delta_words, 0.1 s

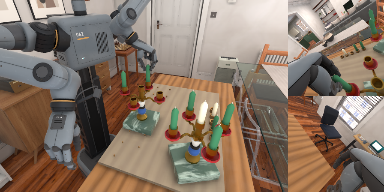R -209 384 291, 0 100 1, 0 1 -100, 28, tips 16 16 123, 26 76 125, 6 43 75, -13 40 67. L 15 277 702, 7 100 -2, -100 7 -5, 11, tips 17 -32 123, 25 -60 125, 6 -58 124, -14 -43 56. Base. Camera 567, -1 53 85, 100 1 0

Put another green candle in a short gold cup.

R right 1 down 1 tipaway 0 close 1t501499500i500500500m500500500r500500500 L down 15 away 1 tipaway 0 close 11t505469485i498520491m500514493r500500500 B500500500
